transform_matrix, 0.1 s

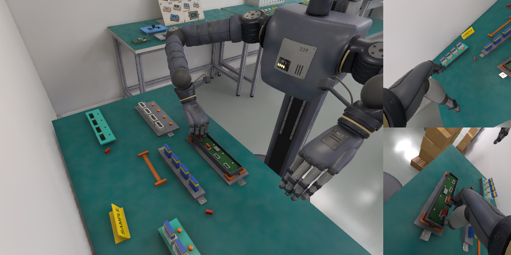R 450 -120 50, 0 0 -100, 14 99 0, 7, tips 15 30 124, 16 60 125, 7 44 64, -10 42 57, -22 42 52. L 505 276 225, 0 0 -100, -97 22 0, 96, tips 15 12 123, 21 -106 124, 4 -106 125, -13 -107 122, -28 -104 102. Base. Camera 919 356 646, -51 -57 -64, -75 66 1
right matrix: -0.990 0.139 -0.003 0.450 0.139 0.990 -0.001 -0.120 0.003 -0.001 -1.000 0.050; gripper: 0.007; thumb: 0.015 0.030 0.124; index: 0.016 0.060 0.125; middle: 0.007 0.044 0.064; ring: -0.010 0.042 0.057; little: -0.022 0.042 0.052
left matrix: -0.223 -0.975 0.003 0.505 -0.975 0.223 0.002 0.276 -0.003 -0.002 -1.000 0.225; gripper: 0.096; thumb: 0.015 0.012 0.123; index: 0.021 -0.106 0.124; middle: 0.004 -0.106 0.125; ring: -0.013 -0.107 0.122; little: -0.028 -0.104 0.102
base: 0.000 0.000 0.000

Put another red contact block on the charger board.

right matrix: -0.990 0.139 -0.003 0.450 0.139 0.990 -0.001 -0.120 0.003 -0.001 -1.000 0.046; gripper: 0.000; thumb: 0.016 0.038 0.122; index: 0.016 0.053 0.123; ring: -0.011 0.042 0.057; little: -0.021 0.041 0.052
